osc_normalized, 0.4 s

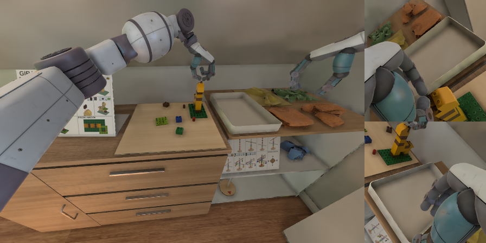R 758 -332 1090, 0 0 -100, 71 70 0, 45, tips 21 25 153, 30 90 154, 6 90 154. L 907 49 1046, 0 6 -100, -19 98 6, 0, tips 24 -46 134, 27 -69 136, 9 -54 93. Base. Camera 262 18 1249, 79 16 -59, 20 -98 0

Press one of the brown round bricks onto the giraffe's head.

[0.000, 0.000, 0.000, 0.000, 0.000, 0.000, 0.24, 0.000, 0.000, 0.000, 0.000, 0.000, 0.000, 0.000, 0.000, 0.000, 0.000, -0.001, -0.040, 0.000, 0.000, 0.000, 1.00, 0.006, -0.017, -0.011, 0.006, 0.027, -0.011, 0.000, 0.000, -0.007, 0.000, 0.000, 0.000]
